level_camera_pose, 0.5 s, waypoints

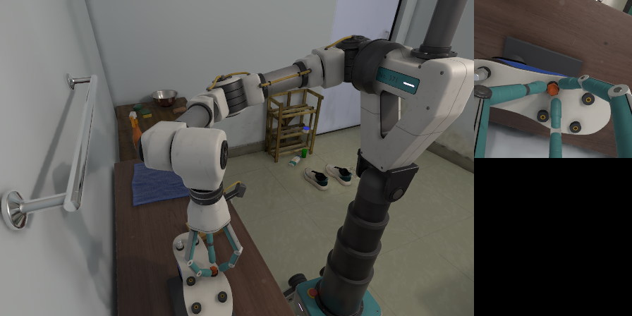R -54 513 364, 1 100 0, 20 0 -98, 20, tips 0 -17 199, 17 5 200, -11 11 199. Base. Camera 701, 0 54 84, 100 0 0
R486628341501600500520500402020t500500500i500500500m500500500 B500500500

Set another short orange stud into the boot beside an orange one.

R486623363500600500582500442028t500496500i501505500m494499501
